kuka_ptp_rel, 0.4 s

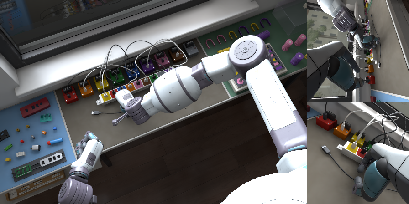R joints 89 17 -119 96 32 -62 109, 641 92 13, -1 6 -100, 100 0 -1, 5, tips 24 40 133, 26 76 135, 9 54 93. L joints -10 61 -7 137 16 -34 -15, 510 295 182, 71 25 -66, -45 88 -16, 8, tips 21 -38 154, 23 -78 155, 9 -54 92. Torso joints 557. Base. Camera 148 151 1299, 34 -14 -93, -39 -92 0

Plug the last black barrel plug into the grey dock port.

R: PTP_REL {A1 -1.16, A2 -0.61, A3 0.86, A4 -0.24, A5 0.03, A6 -3.27, A7 2.79}
R: GRIP(4.6)
L: GRIP(7.2)
